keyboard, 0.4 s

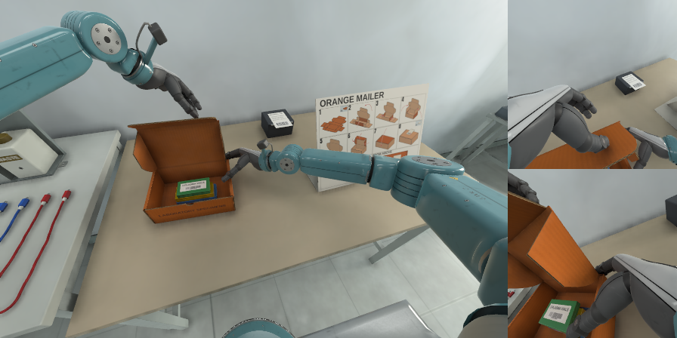R -100 431 408, -88 37 -30, -23 22 95, 96, tips 15 -13 123, 21 106 124, 4 106 125. L -157 248 448, 56 82 -10, 18 -24 -95, 48, tips 15 -15 125, 21 -78 125, 4 -78 125. Base. Head -14 47. Camera 513, 0 73 68, 100 0 0

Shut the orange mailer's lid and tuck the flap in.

R> r1 s1 e2 L> d8 f21 s46 k2 z31 thumb 0 14 -1 index 0 -11 0 middle 0 -12 0
